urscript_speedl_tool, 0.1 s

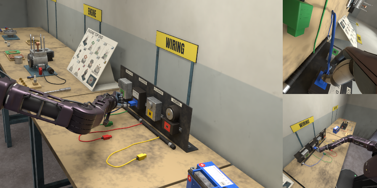R -33 611 1395, 82 31 49, -51 0 86, 5, tips 13 27 105, 13 52 105, 5 37 62, -9 34 55, -18 33 50. Base. Camera 1468, 2 37 93, 100 -6 0

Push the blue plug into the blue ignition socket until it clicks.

speedl(in_tool([-0.003, 0.000, 0.006, 0.00, 0.00, 0.00]), a=5)
rq_move(255)
set_thumb([0.000, 0.000, 0.000])
set_index([0.000, 0.000, 0.000])
set_middle([0.000, 0.000, 0.000])
set_ring([0.000, 0.000, 0.000])
set_little([0.000, 0.000, 0.000])
set_base([0.000, 0.000, 0.00])
